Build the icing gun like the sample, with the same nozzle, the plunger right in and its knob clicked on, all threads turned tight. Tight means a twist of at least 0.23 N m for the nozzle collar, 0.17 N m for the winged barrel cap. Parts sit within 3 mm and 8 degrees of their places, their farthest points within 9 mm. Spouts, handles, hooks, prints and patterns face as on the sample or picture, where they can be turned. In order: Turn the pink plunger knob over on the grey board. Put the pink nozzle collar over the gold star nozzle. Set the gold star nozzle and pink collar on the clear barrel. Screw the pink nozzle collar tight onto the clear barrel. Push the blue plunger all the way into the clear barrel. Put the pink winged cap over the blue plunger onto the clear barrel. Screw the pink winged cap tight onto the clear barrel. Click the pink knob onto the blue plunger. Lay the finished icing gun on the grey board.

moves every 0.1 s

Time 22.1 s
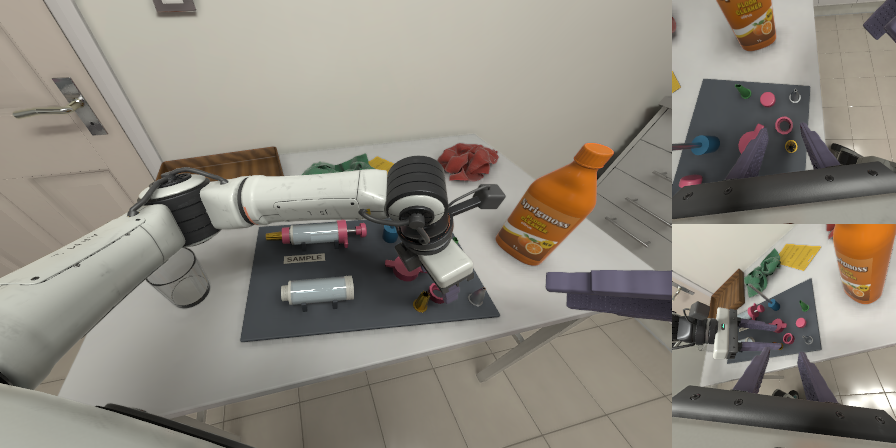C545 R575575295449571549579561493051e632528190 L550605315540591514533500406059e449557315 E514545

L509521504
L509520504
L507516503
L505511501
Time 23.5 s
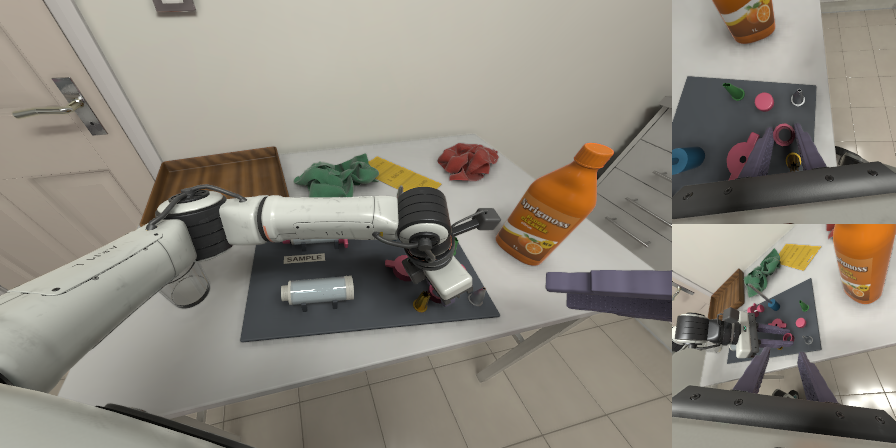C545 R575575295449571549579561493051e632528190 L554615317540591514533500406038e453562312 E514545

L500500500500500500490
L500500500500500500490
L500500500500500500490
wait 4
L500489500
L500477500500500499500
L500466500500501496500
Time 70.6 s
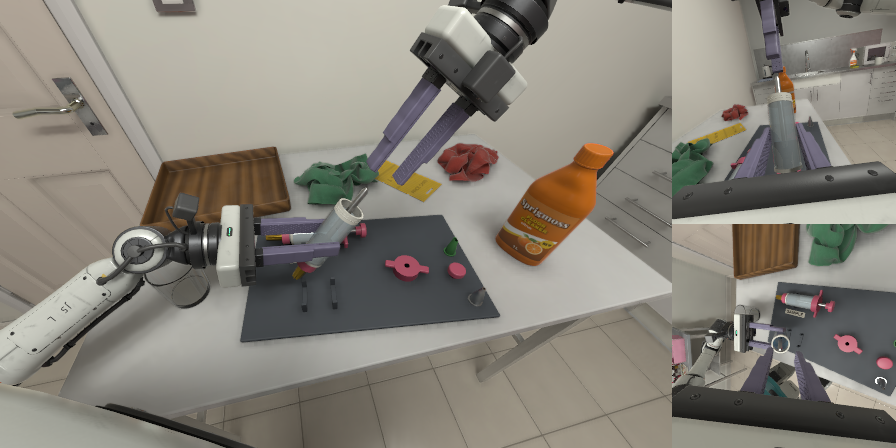C545 R519552327449585488585552508051e595507273 L500579323595518524525500403045e384587255 E514545

R523540505486535481521
R520547504487538480500e494489498
R519549504489539481500e490488499
R519549504492540481500e487490502
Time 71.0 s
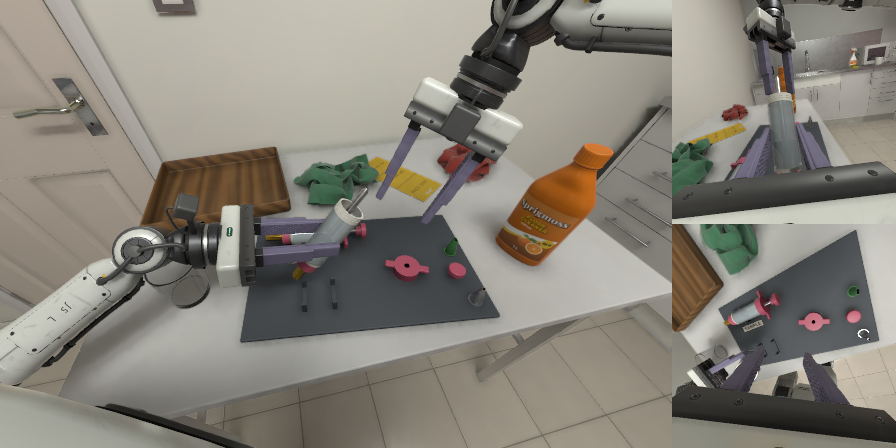C545 R529572329470595493584523450072e592503272 L500579323595518524525499403045e384587255 E514545

R519548504495541482500
R519547503497541483500
R517544503499537485500
R514538503500530487500
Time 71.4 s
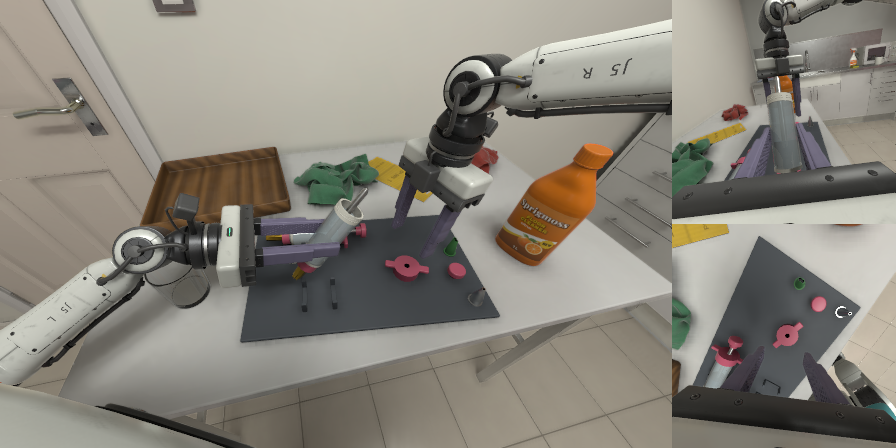C545 R537593331493600499543502410072e585501275 L500579323595518524525499403045e384587255 E514545

R509530501501519492500e492510508
R503522500501508497500
R501512500
hold
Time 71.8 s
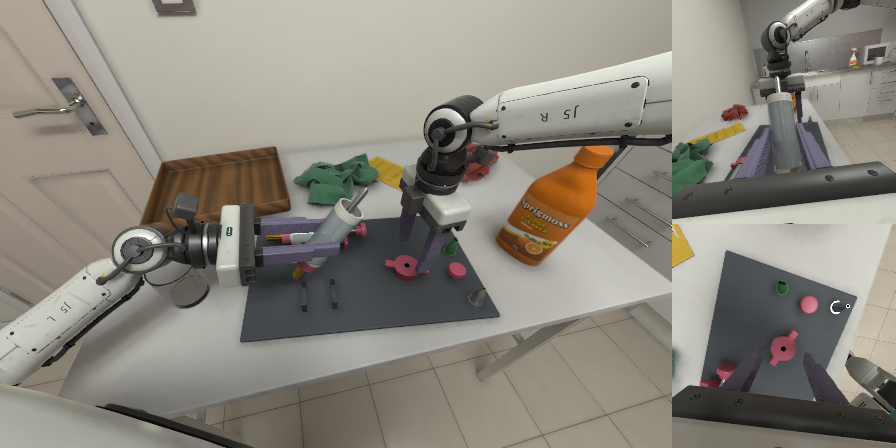C545 R539603331500600500526500403072e582504278 L500579323595518524525499403045e384587255 E514545

hold
hold
R500509500
R499518500e503514505
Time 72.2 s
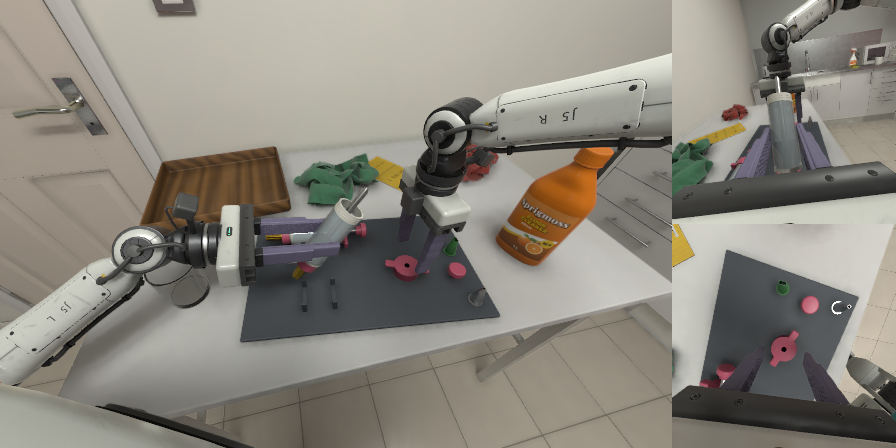C545 R539604331500600500526500404072e582505278 L500579323595518524525500403045e384587255 E514545

R499522501e506520506
R500521501
R500516500
R500511499500499500500
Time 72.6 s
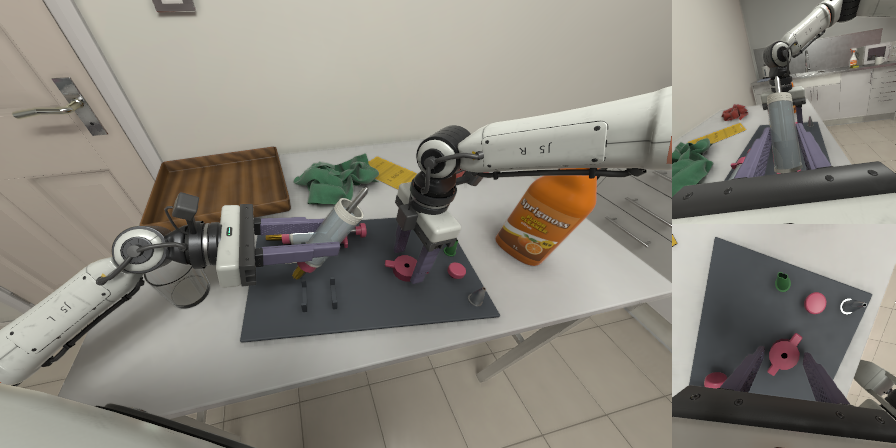C545 R539613331500600500526500404072e583512280 L500579323595518524525500403045e384587255 E514545

R500509500
R500508500
hold
R500501500
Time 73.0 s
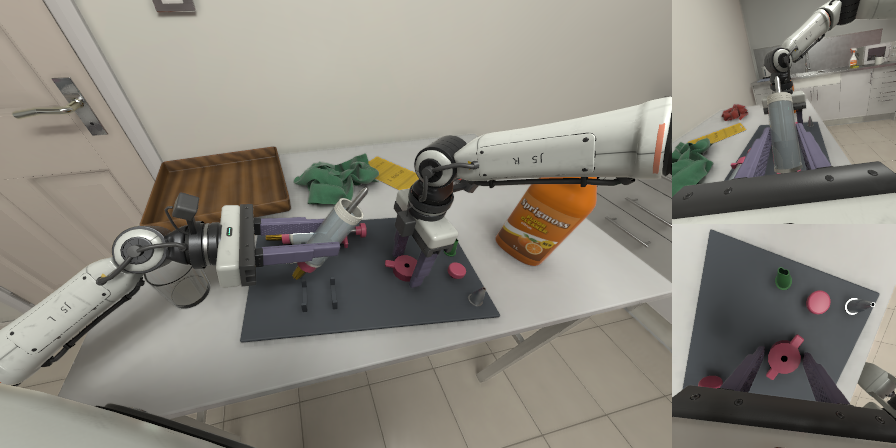C545 R539616331500600500527500404072e583514281 L500579323595518524525499403045e384587255 E514545

R500500500500500500460
R500500500500500500460
R500500500500500500460
hold
R500500500500500500460
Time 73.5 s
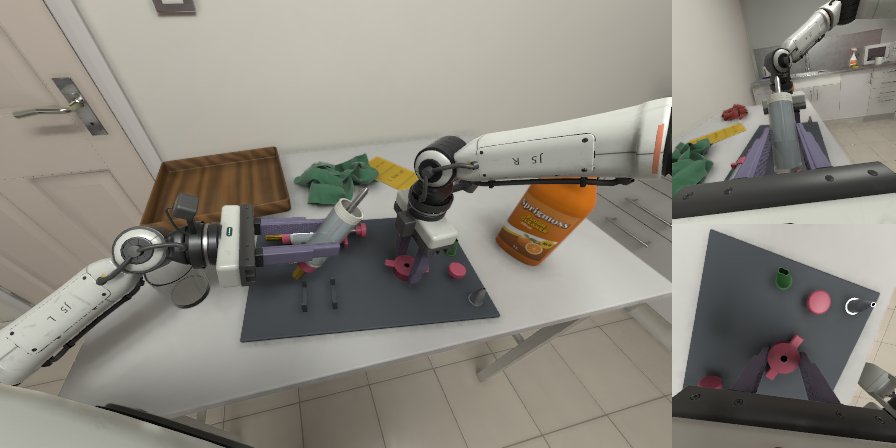C545 R539616331500600500527500404055e583514281 L500579323595518524525499403045e384587255 E514545

R500500500500500500490
R500500500500500500490
R500500500500500500490
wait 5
R501487500
R501472500
R500457500500499501500
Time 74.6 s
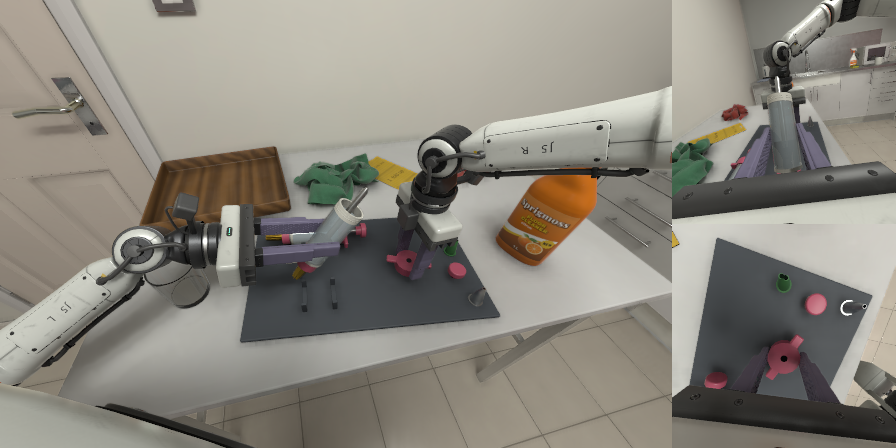C545 R539610331500600500527500404055e584511280 L500579323595518524525499403045e384587255 E514545

R498448499500494501500
R497450499500478502500
R494459499499462504500
R493471499500452506500
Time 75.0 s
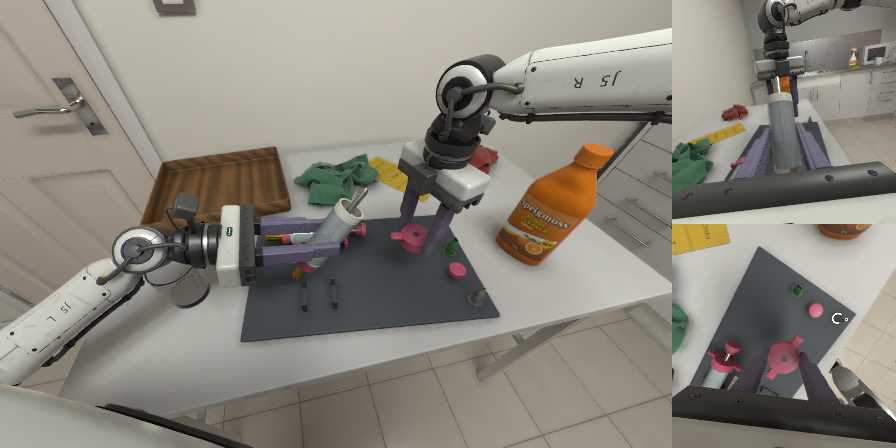C545 R538589331496600499556501417055e587504276 L500579323595518524525499403045e384587255 E514545

R492480498502447508500
R493483499503446508500
R493484499505446508500
R492484499506446508500e506507500
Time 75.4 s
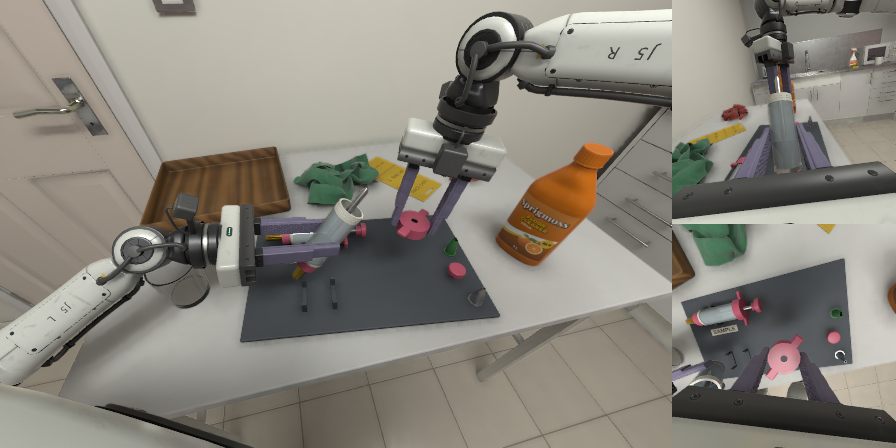C545 R535581330486599497598513485055e592509275 L500579323595518524525499403045e384587255 E514545

R492484498507446508500e505507500
R492484498509446509500e505509501
R492484499510447510500e505510501
R492483499511447510500e504509501
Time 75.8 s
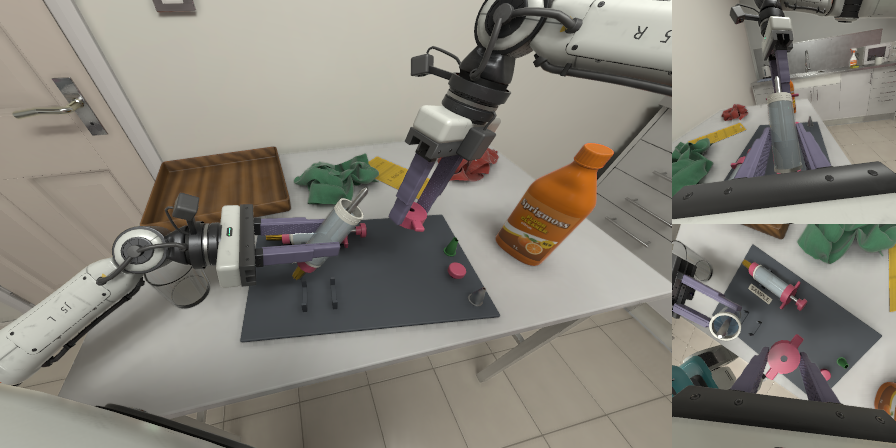C545 R531573330476597494574522563055e594512275 L500579323595518524525499403045e384587255 E514545

R492483498513447510500
R492483498514448510500
R492483499515449511500
R492484499517449511500
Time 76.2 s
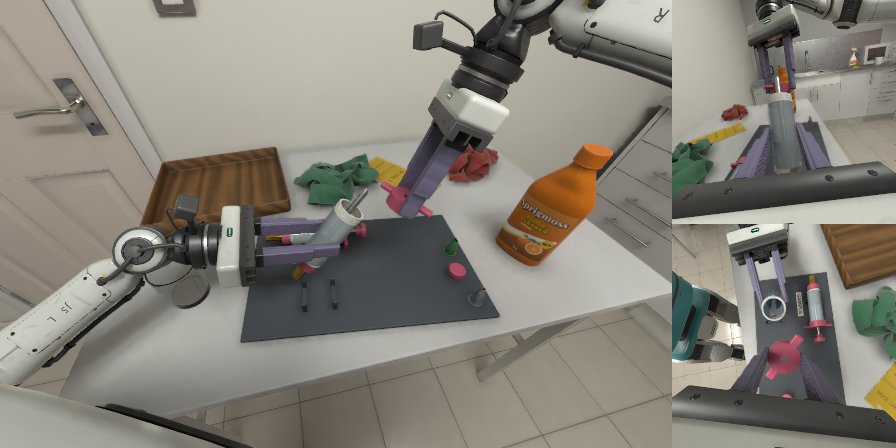C545 R527566329466594491503510599055e595517276 L500579323595518524525499403045e384587255 E514545

R493483499518449511500
R493483498519450511500
R491483498520450512500
R492483499522451512500e498505502
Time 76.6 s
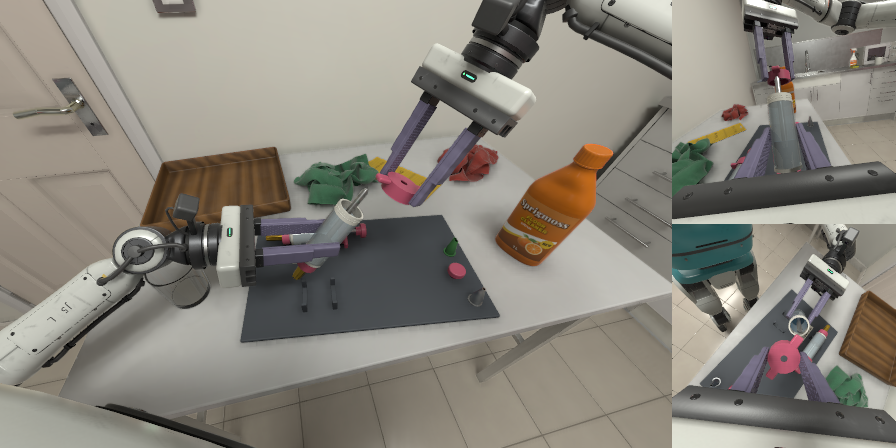C545 R524558329457590489434477571055e595521278 L500579323595518524525499403045e384587255 E514545

R492483499523452513500e498505502
R492483498524452513500e497507503
R492484498525453513500e496506503
R489489498525456512500
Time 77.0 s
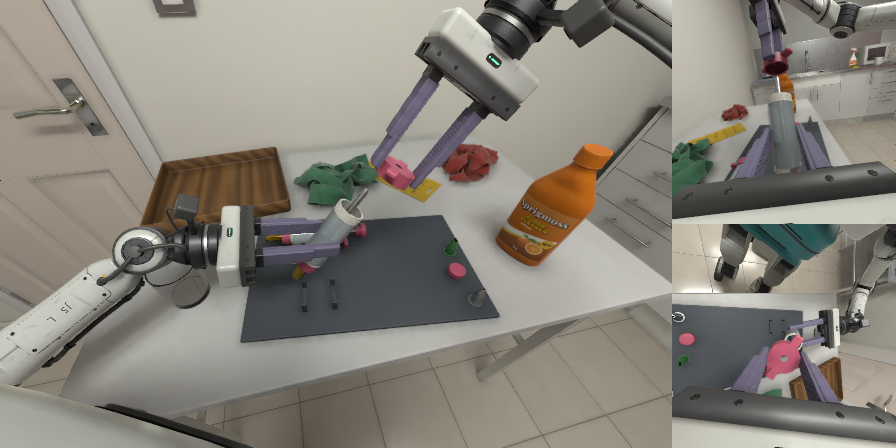C545 R521551328449585487415448497055e593523279 L500579323595518524525499403045e384587255 E514545

R486496497523462511500
R486507496514477507500
R487514496505492503500
R492510498
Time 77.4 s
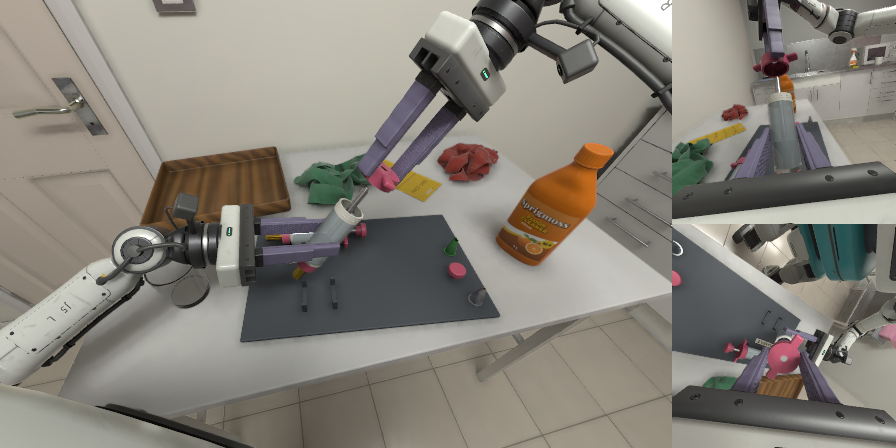C545 R515552326444582486430444456055e592528280 L500579323595518524525499403045e384587255 E514545

R498504499500500500500
R500500500
hold
R499501500
R497505500
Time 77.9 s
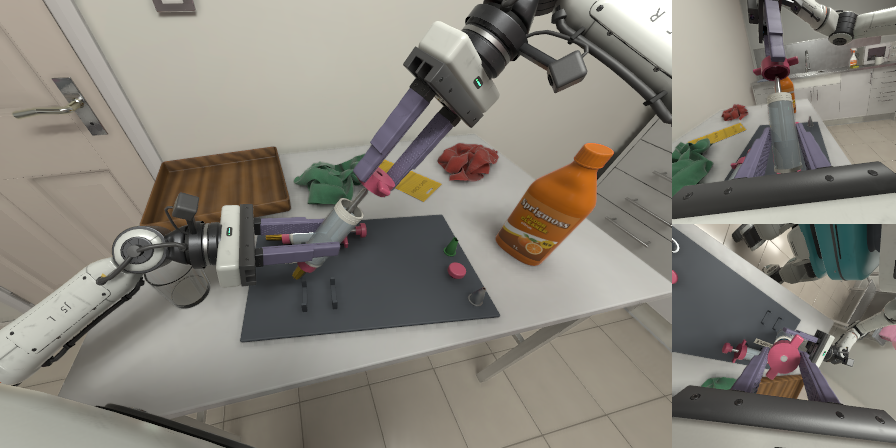C545 R514554326444582486430444456055e592528280 L500579323595518524525499403045e384587255 E514545

R494509499
R493511499
R494510499
R494509499
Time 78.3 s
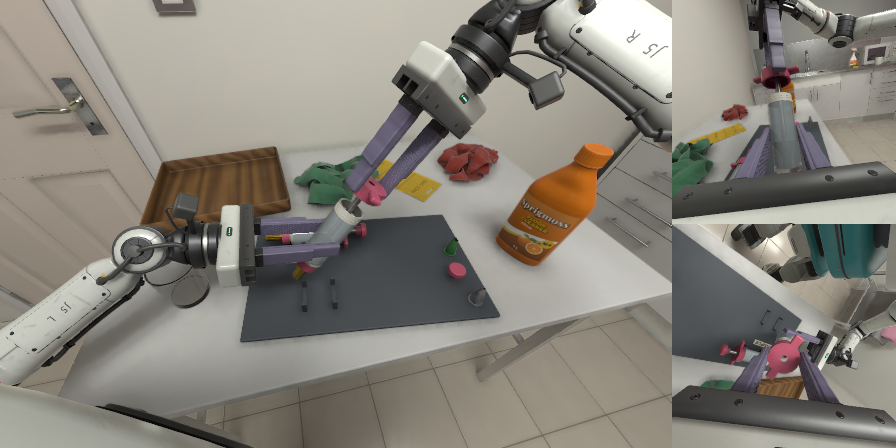C545 R511558326444582485430444456055e592531281 L500579323595518524525499403045e384587255 E514545

R495508498
R495508498
R495508498
R495508498
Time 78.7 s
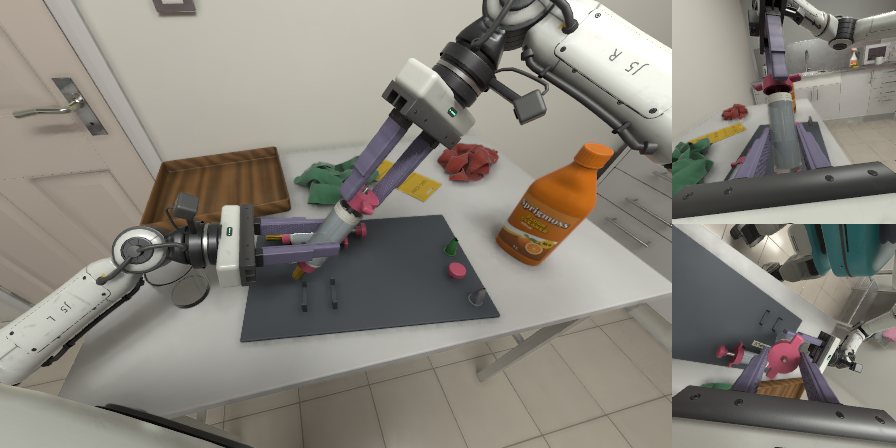C545 R509562325444582485430444456055e592533281 L500579323595518524525499403045e384587255 E514545

R495507498
R496506499
R496505499
R497505499
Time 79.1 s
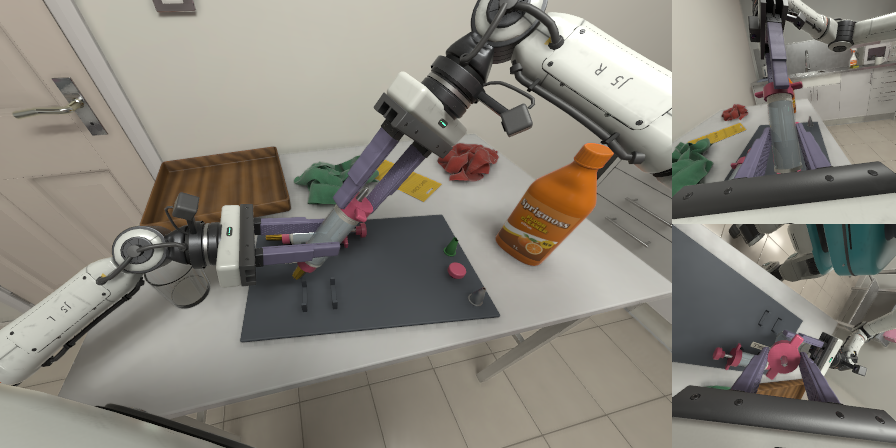C545 R507564324444582485430444456055e591534281 L500579323595518524525500403045e384587255 E514545

R497505499
hold
hold
hold
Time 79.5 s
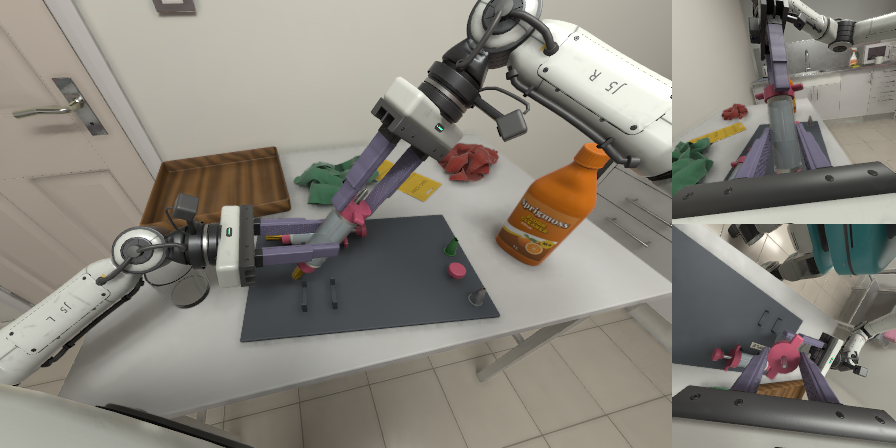C545 R506565324444582485430444456055e591535281 L500579323595518524525499403045e384587255 E514545

R499501500493511498500
R499501500485523496500
R499502500478533494500
R499502500473540493500e502488499
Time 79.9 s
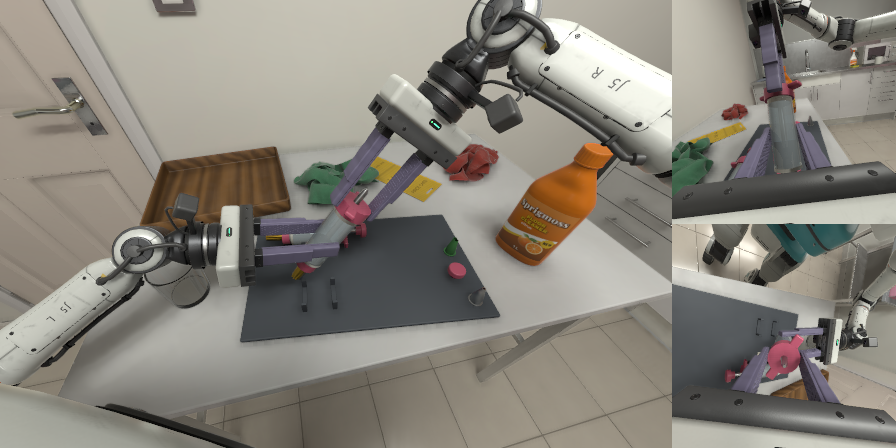C545 R506565324444582485417444501055e592533281 L500580323595518524525499403045e384587255 E514545

R499502500471543492500
R499501499471543492500
R499502499471543492500
R499502500471543492500
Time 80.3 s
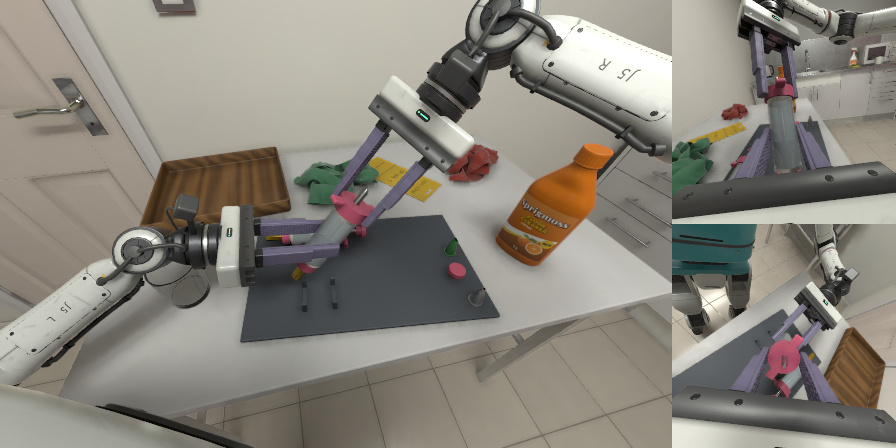C545 R506566324444582485437470571055e593529280 L500580323595518524525499403045e384587255 E514545

R498502500471543492500
R499502500471543492500
R499502499471543492500
R499502499471543492500
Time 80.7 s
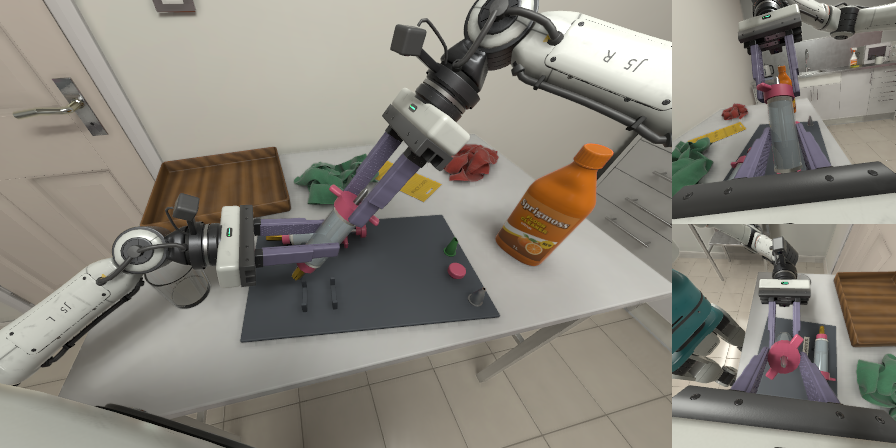C545 R506566324445582485494514599055e593525279 L500580323595518524525499403045e384587255 E514545

R499502499471543492500e500486497
R498502500471543492500
R498501500471543492500
R499502499471543492500
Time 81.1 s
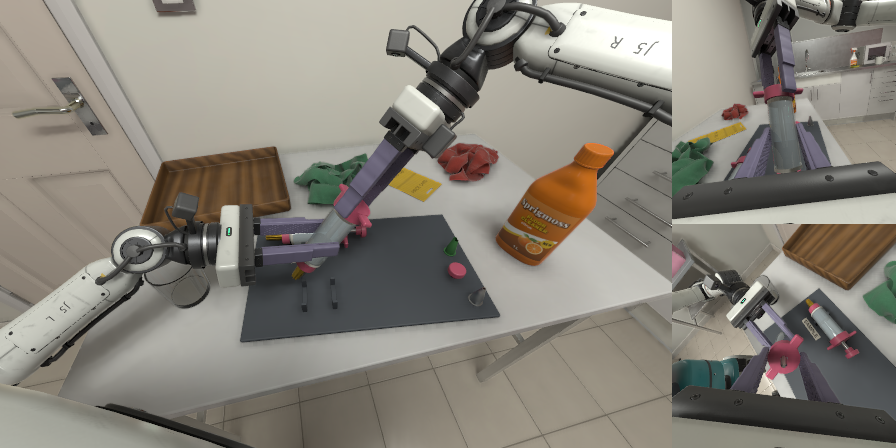C545 R506565324445582485555549567055e593519278 L500579323595518524525499403045e384587255 E514545

R499502499471543492500
R499502500471543492500e498484496
R498502500471543492500
R498502499471543492500
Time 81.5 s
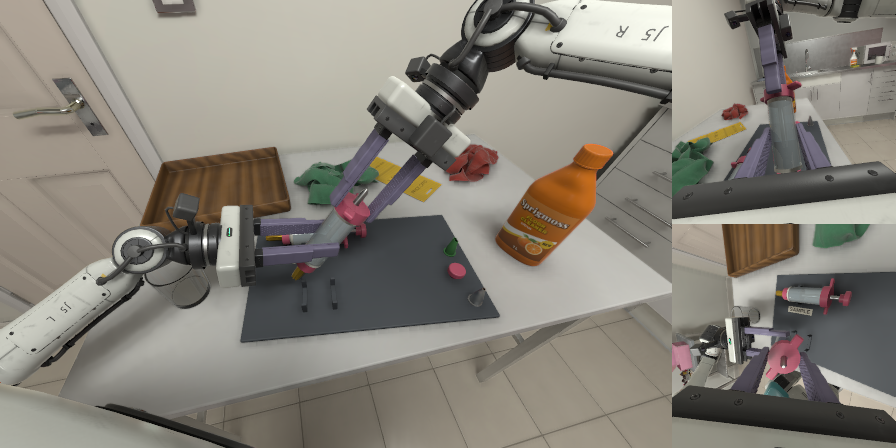C545 R506566324444582485583556495055e592513277 L500580323595518524525499403045e384587255 E514545

R498502499471543492500
R499502499471543492500
R498502500471543492500
R498502500471543492500
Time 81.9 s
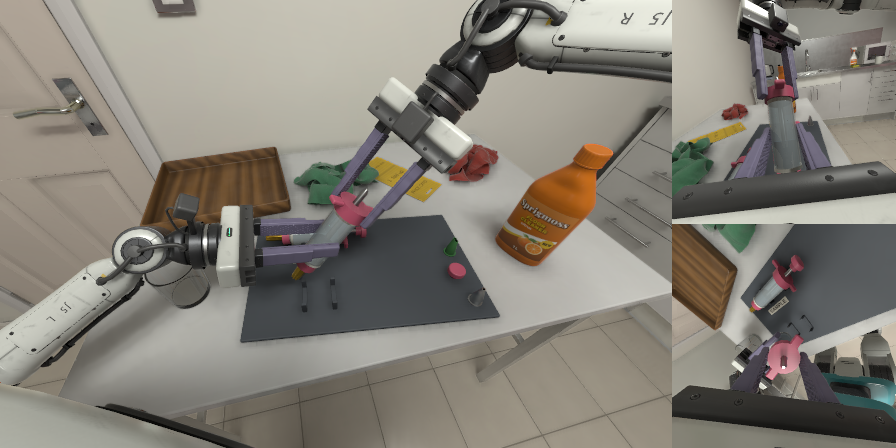C545 R506566324444582485561528426055e590507276 L500580323595518524525499403045e384587255 E514545

R498502499471543492500e492483495
R499502499471543492500
R498502499471543492500
R498502500471543492500
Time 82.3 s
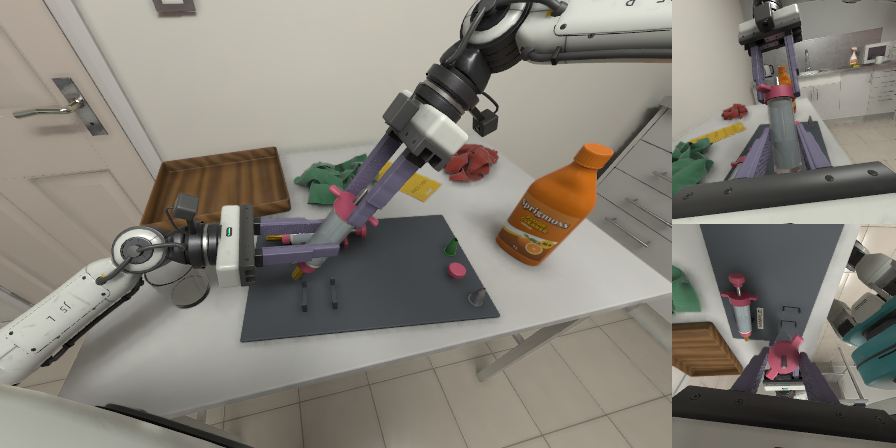C545 R506566324444582485503484401055e587500274 L500579323595518524525499403045e384587255 E514545

R498502500471543492500
R498502499471543492500
R498502499471543492500
R498502499473540492500
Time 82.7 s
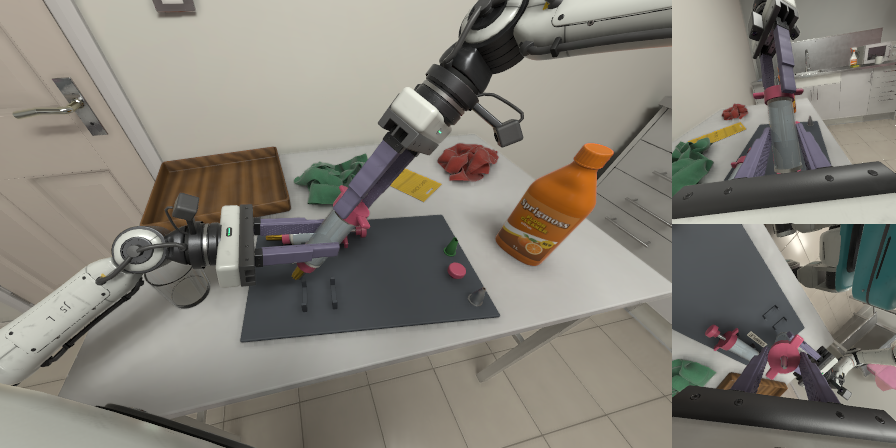C545 R506566324444582485443449435055e582494272 L500579323595518524525499403045e384587255 E514545

R499502500483525495500
R499502500494509498500
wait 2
R498502499500500500540
R499502499500500500540
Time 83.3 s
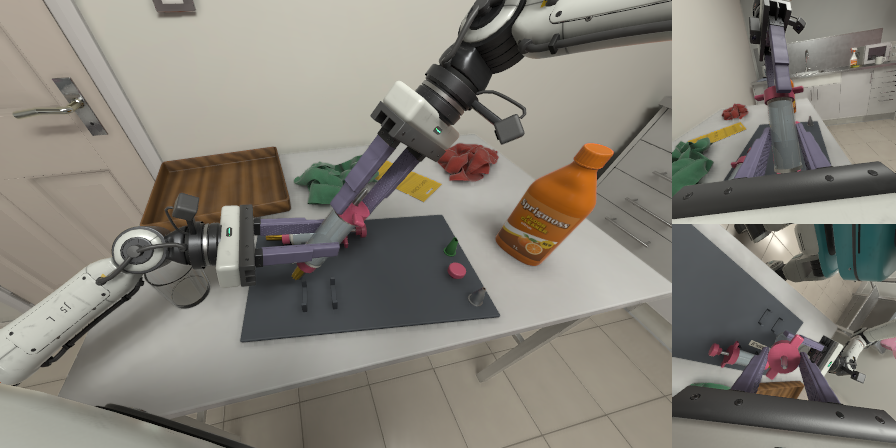C545 R506566324444582485433445450055e580493271 L500579323595518524525499403045e384587255 E514545

R499502500500500499540
R499502500501500499540
R499501499501501500540
R500499500500501500522
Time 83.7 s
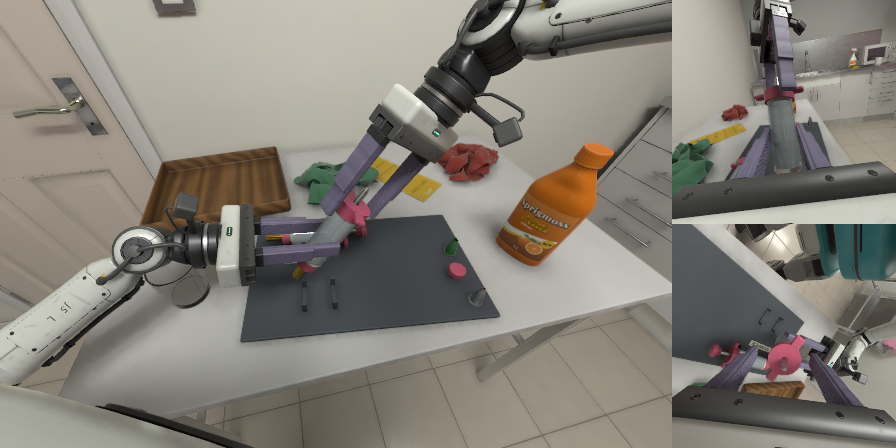C545 R506567324444582486433446450095e580492271 L500579323595518524525500403045e384587255 E514545

hold
hold
R500500500501498501500
R500500500508489502500
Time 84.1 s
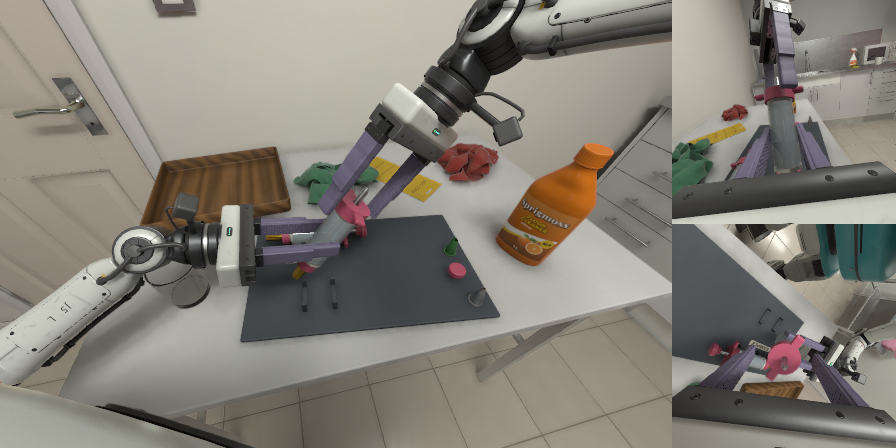C545 R506566324444582486435446446105e580492271 L500579323595518524525499403045e384587255 E514545

R500500500515478504500
R500500499522467506500e507508503
R500500500527460507500
R500500500529457507500
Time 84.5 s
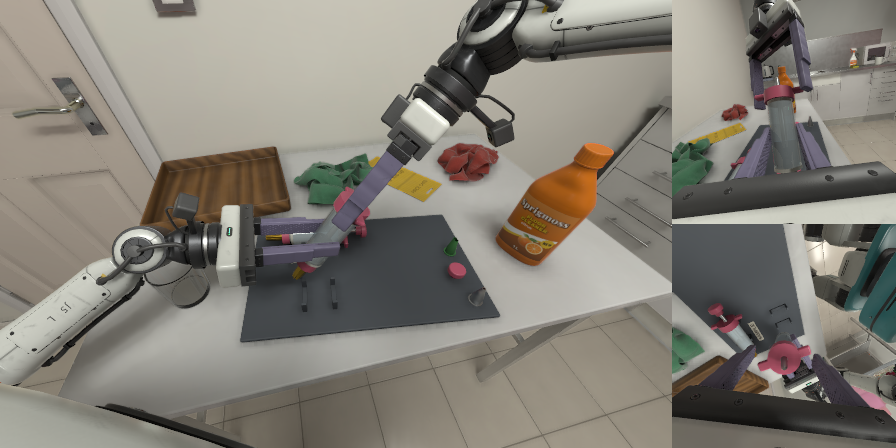C545 R505566324444582486479469407105e584496272 L500579323595518524525499403045e384587255 E514545

R500500500529457507500
R500500500529457508500
R500500500529457508500
R500500500529457508500
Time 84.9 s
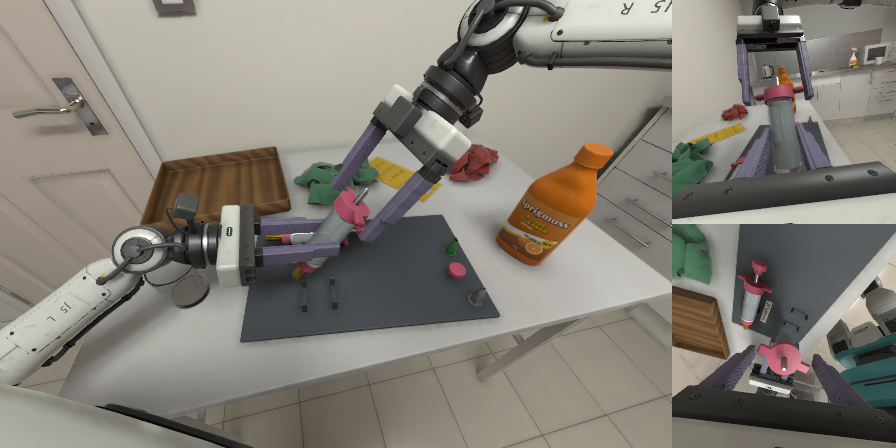C545 R505566324445582485544514411105e588503275 L500579323595518524525499403045e384587255 E514545

R500500500530457508500
R500500500530457507500
R500500499529457507500
R500500500529457508500
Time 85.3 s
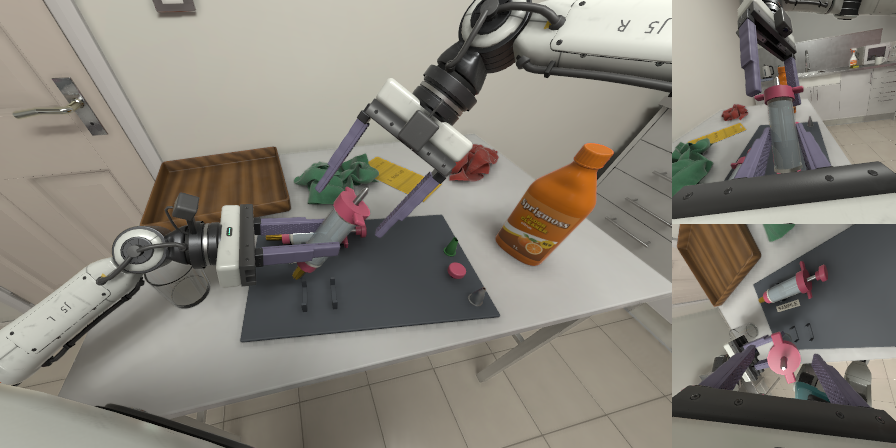C545 R506566324445582486582550471105e591510276 L500579323595518524525499403045e384587255 E514545

R500500500529457508500e504513503
R500500500529457507500
R500500500529457507500
R500500500529457508500
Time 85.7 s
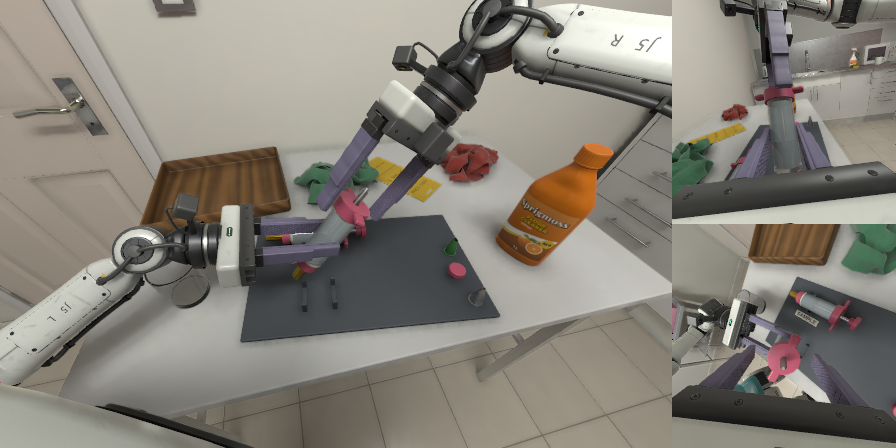C545 R506566324445582486568554549105e592516278 L500579323595518524525499403045e384587255 E514545

R500500500529457508500
R500500500529457508500e501511502
R499500499529457508500
R500500500529457507500
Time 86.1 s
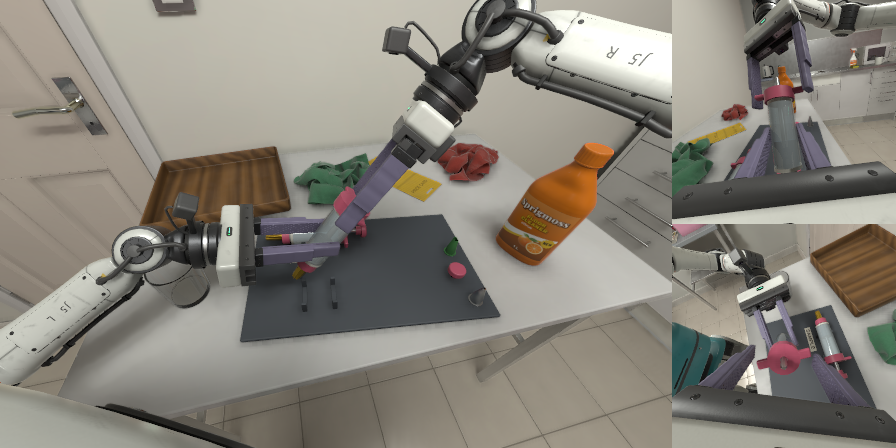C545 R505566324444582486513525596105e593522279 L500579323595518524525499403045e384587255 E514545

R500500500529456507500
R500500500529456508500
R500501499529457508500
R500500499529457508500
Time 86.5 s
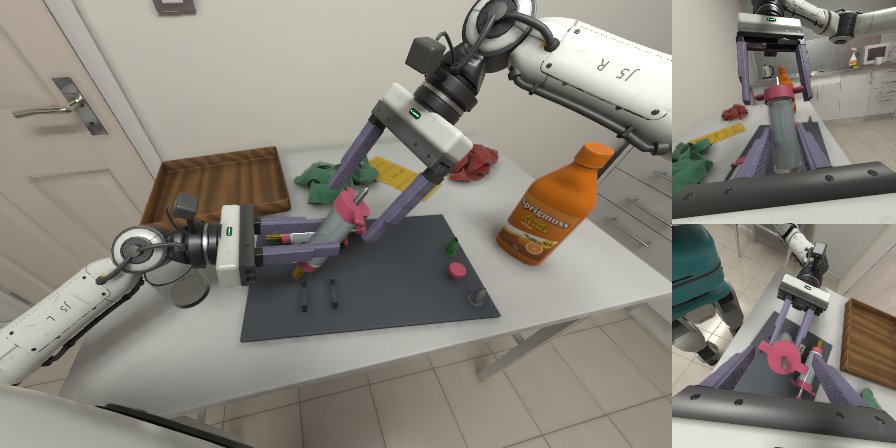C545 R506566324444582485449480584105e593528280 L500579323595518524525499403045e384587255 E514545

R499500500530457507500e497507503
R499500500530457507500
R500500500529457507500
R500500500529457508500
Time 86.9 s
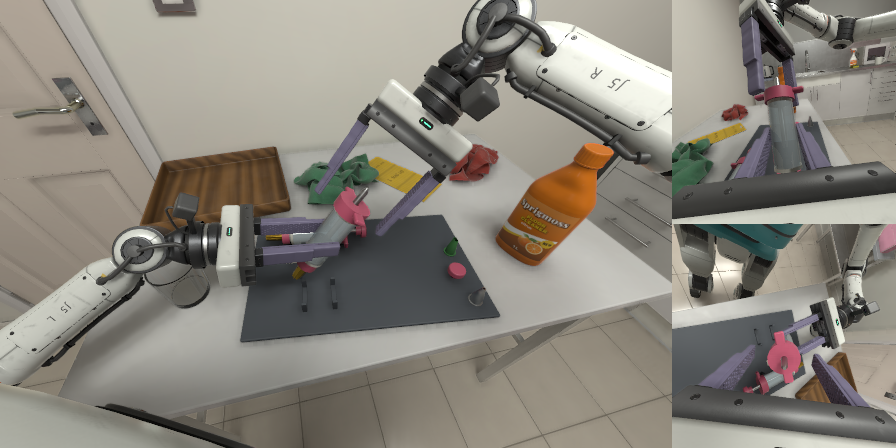C545 R505566324445582486417447519105e592532281 L500579323595518524525499403045e384587255 E514545

R500500500529456508500
R500500500529456507500
R500500500527460506500e499504500
R500500500517476504500 Le502503499
